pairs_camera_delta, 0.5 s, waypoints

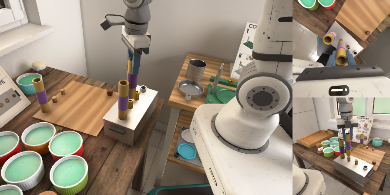R -44 -98 655, -10 78 62, -40 -61 69, 30. Base. Camera 561, 9 -78 -62

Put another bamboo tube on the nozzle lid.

position x=-3 y=+14 z=+12 rotation rx=+0.0 ry=+0.0 rz=-0.4 grip=-30 | base forward=-1 left=+0 turn_left=-0.1
